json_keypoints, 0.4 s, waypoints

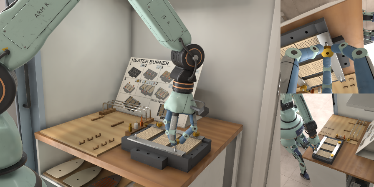R 401 -225 88, -6 6 -100, -66 74 8, 19, tips 0 -17 145, 16 8 145, -16 8 146. Base. Camera -246 -577 405, 77 59 -24, 61 -79 2
{"arm": {"points": [407.6, -231.6, 207.7, 413.8, -239.2, 86.6, 388.0, -210.3, 89.7], "thumb": [0.0, -16.9, 145.5], "index": [15.6, 8.4, 145.5], "middle": [-15.6, 8.4, 146.1]}, "base": [0.0, 0.0, 0.000]}

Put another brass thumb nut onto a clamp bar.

{"arm": {"points": [407.1, -233.0, 198.3, 408.6, -234.4, 77.8, 392.8, -216.5, 79.7], "thumb": [0.0, -9.9, 142.4], "index": [6.5, 3.3, 141.8], "middle": [-5.8, 2.3, 141.3]}, "base": [0.1, 0.0, 0.000]}
